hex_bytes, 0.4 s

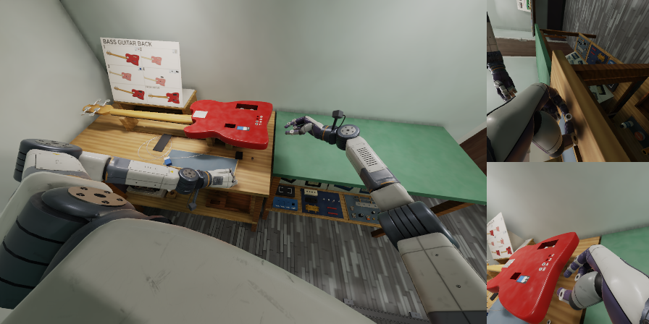R 193 472 532, -91 41 7, 8 0 100, 10, tips 15 29 125, 16 65 125, 6 44 74, -10 40 66, -21 39 59. L -73 639 389, 12 72 68, -98 0 18, 4, tips 17 -33 107, 18 -61 108, 6 -43 74, -10 -40 66, -22 -39 59. Base. Head 26 53. Camera 1441, 0 80 60, 100 0 0

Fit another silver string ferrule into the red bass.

800800800800800800E49800800800800800800800800800800800800800800800800800800800800800FFF7FE7E880180884B803800800800800800800800800800800800800800800
